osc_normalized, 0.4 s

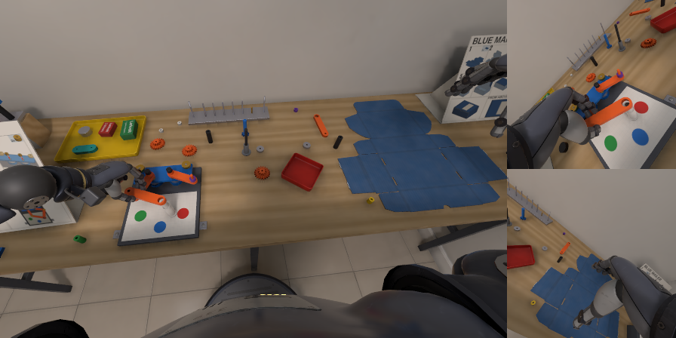R 379 -478 1128, 0 0 -100, 100 0 0, 96, tips 15 -12 123, 21 106 124, 4 106 125, -13 107 122, -28 104 102. L 418 266 905, -3 -8 -100, -92 39 0, 19, tips 14 -29 124, 24 -63 126, 6 -64 125, -10 -43 56, -22 -42 51. Base. Camera 120 -10 1393, 55 -8 -83, -14 -99 0

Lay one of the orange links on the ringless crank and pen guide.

[0.000, 0.000, 0.000, 0.000, 0.000, 0.000, -1.00, 0.000, 0.000, 0.000, 0.000, 0.000, 0.000, 0.000, 0.000, 0.000, 0.000, 0.000, 0.000, 0.000, 0.000, 0.000, 0.005, 0.008, -0.011, 0.000, 0.000, 0.000, 0.91, 0.000, 0.000, 0.000, 0.000, 0.000, 0.000, 0.000, 0.000, 0.000, 0.000, 0.000, 0.000, 0.000, 0.000, 0.000, 0.000, 0.000, 0.000]
